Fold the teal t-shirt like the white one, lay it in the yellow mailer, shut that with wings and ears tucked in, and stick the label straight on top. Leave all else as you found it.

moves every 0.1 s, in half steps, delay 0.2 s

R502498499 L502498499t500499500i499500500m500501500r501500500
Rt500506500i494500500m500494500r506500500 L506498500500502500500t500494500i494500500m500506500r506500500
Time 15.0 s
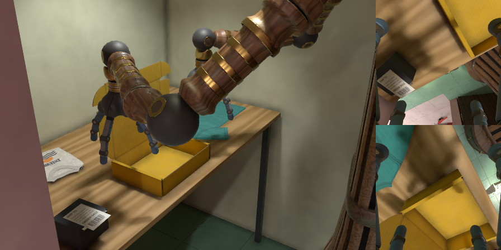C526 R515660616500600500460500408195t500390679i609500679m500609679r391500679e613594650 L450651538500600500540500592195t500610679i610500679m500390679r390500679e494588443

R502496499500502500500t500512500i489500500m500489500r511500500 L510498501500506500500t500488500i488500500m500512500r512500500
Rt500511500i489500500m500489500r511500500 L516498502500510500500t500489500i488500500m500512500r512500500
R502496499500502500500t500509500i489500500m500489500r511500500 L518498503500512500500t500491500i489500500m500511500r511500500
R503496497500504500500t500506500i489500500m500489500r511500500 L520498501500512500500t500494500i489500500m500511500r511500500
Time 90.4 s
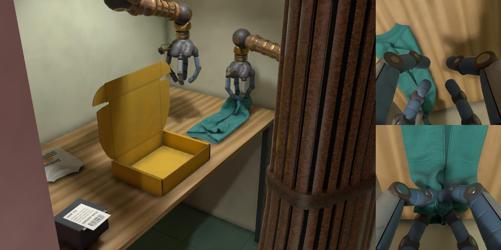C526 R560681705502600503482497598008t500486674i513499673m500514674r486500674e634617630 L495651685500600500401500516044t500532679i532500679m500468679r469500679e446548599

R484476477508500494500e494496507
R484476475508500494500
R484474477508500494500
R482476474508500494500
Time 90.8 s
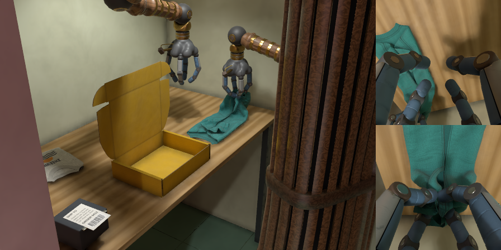C526 R556676701506599509481492598008t500486674i513499673m500514674r486499674e633617628 L494651685500600500401500516044t500532679i532500679m500468679r469500679e446548599

R481474472510500492500
R479476469510500492500
R478478467510500492500
R477478465510500492500
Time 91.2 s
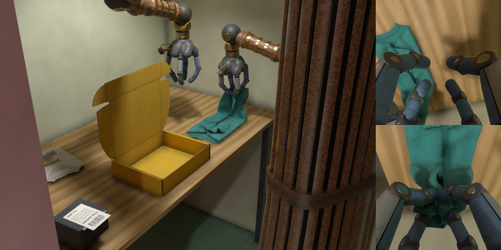C526 R552670695511598517481486597008t500486674i513499673m500514674r486499674e630618627 L494651685500600500401500516044t500532679i532500679m500468679r469500679e446548599

R475480462510500492500
R475484462510500492500
R473490462510500492500
R473496462510500492500
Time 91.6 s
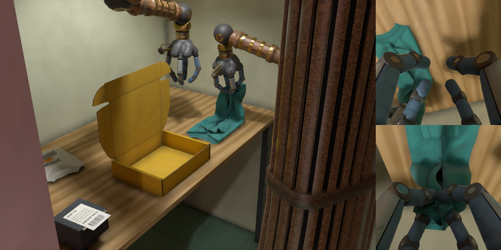C526 R546666688517596524480479596008t500486674i513499673m500514674r486499674e627618626 L494651685500600500401500516044t500532679i532500679m500468679r469500679e446548599

R473502462510500492500r525501483e483494510
R474508460512500493500e481494509
R474514460510500492500
R476516460510498494500
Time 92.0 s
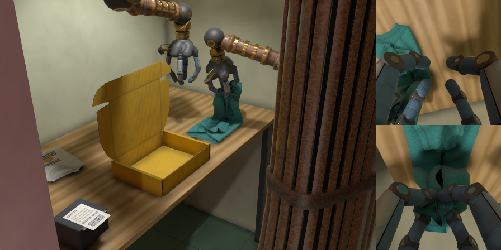C526 R540666680522592532479472594008t500486674i513499673m500514674r486499674e623617627 L494651685500600500401500516044t500532679i532500679m500468679r469500679e446548599

R478518461510498494500
R477518463510500494500t500517489
R479518465510500492500
R480518466510500492500
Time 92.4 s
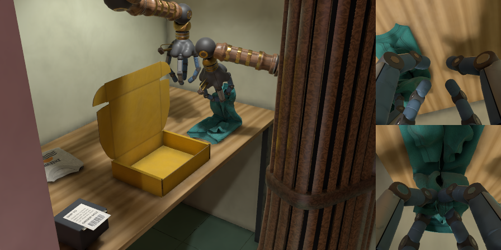C526 R534670672527588539477467591008t500486674i513499673m500514674r486499674e618616626 L494651685500600500401500516044t500532679i532500679m500468679r469500679e446548599

R480520466510500494500i476501483
R482520468509500496500
R483520470509498496500
R485520473508498494500
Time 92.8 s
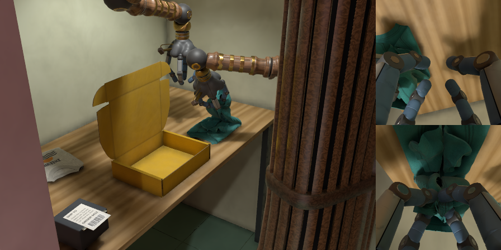C526 R529674665532583546475461588008t500486674i513499673m500514674r486500674e612615626 L494651685500600500401500516044t500532679i532500679m500468679r469500679e446548599

R486522475508500494500
R488522476507500496500
R489520478507500498500
R489518478505500497500
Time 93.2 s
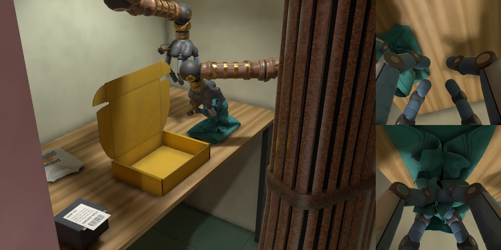C526 R526679660535578551473456586008t500486674i513499673m500514674r486500674e605613625 L494651685500600500401500516044t500532679i532500679m500468679r469500679e446548599

R491518481505500497500
R492516483505500497500
R495510488
R500504494502498501500
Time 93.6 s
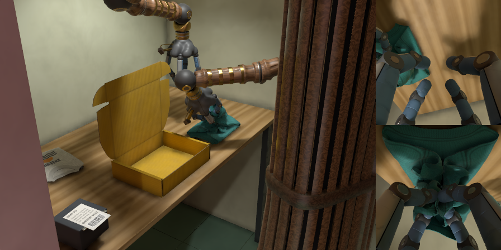C526 R523684656538575555471453584008t500486674i513499673m500514674r486500674e600612624 L494651685500600500401500516044t500532679i532500679m500468679r469500679e446548599

hold
R504498499500500500500
hold
hold
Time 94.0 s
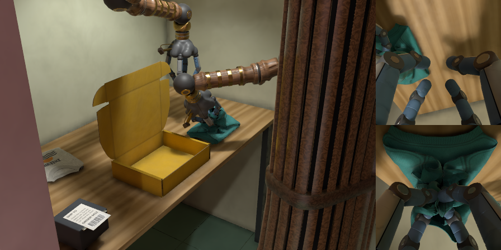C526 R523684655537574556471452583008t500486674i513499673m500514674r486500674e599612624 L494651685500600500401500516044t500532679i532500679m500468679r469500679e446548599

hold
hold
R504500501
R506500502
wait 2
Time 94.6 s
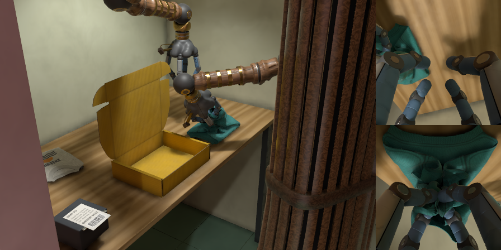C526 R523684656538574555471453583008t500486674i513499673m500514674r486500674e599612624 L494651685500600500401500516044t500532679i532500679m500468679r469500679e446548599

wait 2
R498500493
R495502488
R492502483e480490505
R491502481
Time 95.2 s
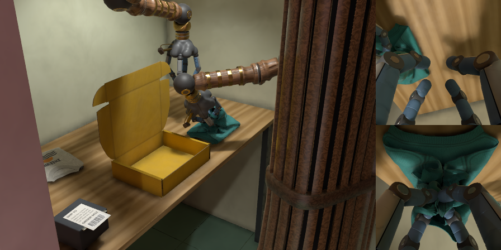C526 R523685655538574555471453583008t500486674i513499673m500514674r486500674e598612624 L494651685500600500401500516044t500532679i532500679m500468679r469500679e446548599

R491502481
R490502483
R492500485
R495500486
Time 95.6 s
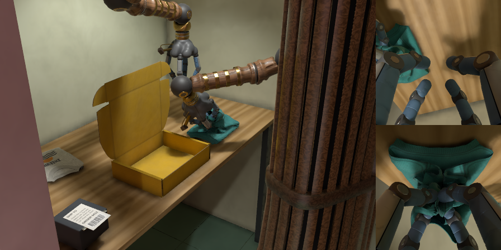C526 R521686651538574556471453583008t500486674i513499673m500514674r486500674e595611624 L494651685500600500401500516044t500532679i532500679m500468679r469500679e446548599

R498500491
hold
hold
hold
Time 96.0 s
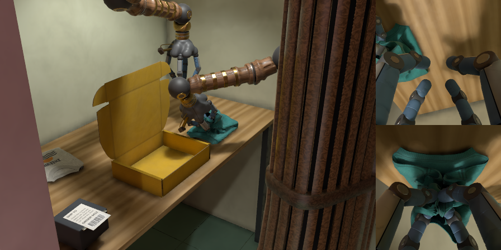C526 R519686649538574556471452583008t500486674i513499673m500514674r486500674e593610623 L494651685500600500401500516044t500532679i532500679m500468679r469500679e446548599

Rt500516490i476501484
R502496499t500507495i487501491m500486490r513500490
Rt500489501i509501501m500508500r492500500
Rt500476504i525501505m500524505r476500505
Rt500474505i528502506m500527506r473501506
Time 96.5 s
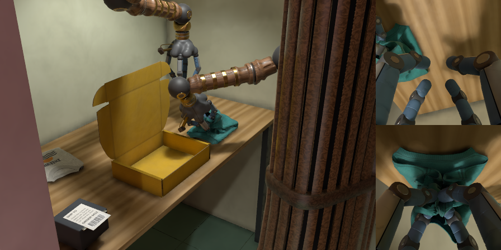C526 R519686649538574555471453583011t500484674i514498673m500514673r485499673e593610623 L494651685500600500401500516044t500532679i532500679m500468679r469500679e446548599

Rt500483503m500522505r478501505
Rt500495501i509501502m500509502r491500502
Ri502500500m500502500r498500500
hold
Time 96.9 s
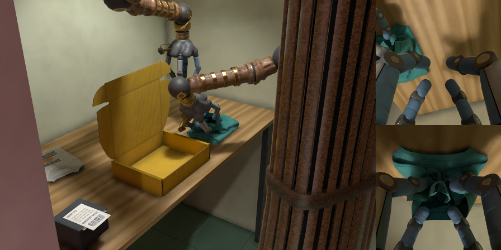C526 R519686649538574555471453583061t500460679i540500679m500540679r460500679e593610623 L494651685500600500401500516044t500532679i532500679m500468679r469500679e446548599

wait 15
R498494491495500503500t500505500i496500500m500496500r504500500
R494490484493500504500t500506500m500495500r505500500
R491486481490500506500t500506500i496500500
R487484478487500509500t500504500i496500500m500495500r505500500
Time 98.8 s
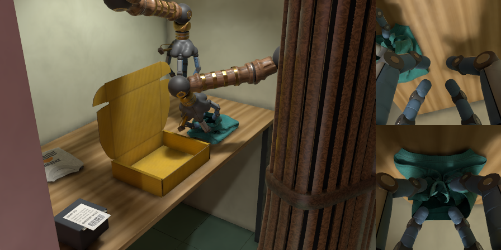C526 R518685648537576554472454584056t500463679i539500679m500538679r462500679e593610623 L494651685500600500401500516044t500532679i532500679m500468679r469500679e446548599

R487480478487500511500i496500500m500496500r504500500
R491478481487500511500t500505498i495500498m500494498r506500498
R494474484485500510500t500514494i482500492m500482492r518500492
R495470486483500510500t500501500i499500500m500498500r502500500
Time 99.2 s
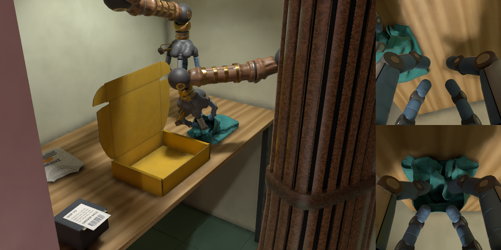C526 R514681642530584545475461589044t500468679i533500678m500532679r468500679e596611622 L494651685500600500401500516044t500532679i532500679m500468679r469500679e446548599

R499464487483500510500t500496502m500504502r496500502
R503458490482502512500
R505458489482502512500r495500502
R508458492482500512500i501500501
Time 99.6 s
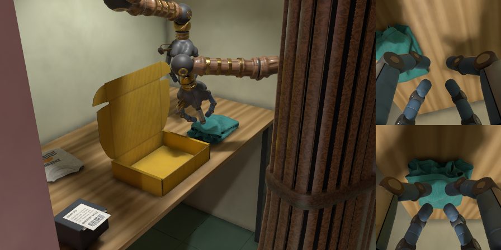C526 R513674639523591534478471593041t500469679i531500678m500530678r470500678e601613622 L494651685500600500401500516044t500532679i532500679m500468679r469500679e446548599

R512462495482500512500e526508505
R516468500482500512500
R522472504485500510500
R525474507485500510500
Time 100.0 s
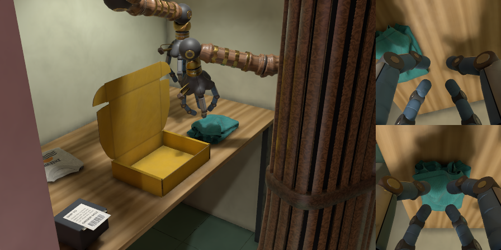C526 R515666638514597521480482596043t500469679i532500679m500532678r468500679e608616621 L494651685500600500401500516044t500532679i532500679m500468679r469500679e446548599

R528476512485500510500
R532478513485500508500
R532482513485502508500
R531486515488502507500
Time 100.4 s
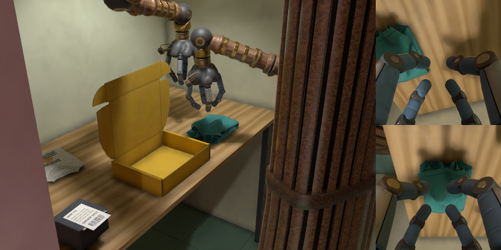C526 R520661640506599509481492598043t500469679i532500679m500532678r468500679e615619617 L494651685500600500401500516044t500532679i532500679m500468679r469500679e446548599

R529488514490500506500
R527490514492500506500
R517494507
R508498502498500499500
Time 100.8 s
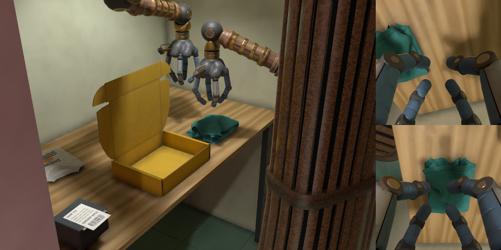C526 R526658643500600501481499598043t500469679i532500679m500532678r468500679e620621613 L494651685500600500401500516044t500532679i532500679m500468679r469500679e446548599

R502498499
hold
R504500499t500499500i501500500m500501500r499500500 L504498499t500501500i501500500m500499500r499500500
R514500508 L514502502500498500500
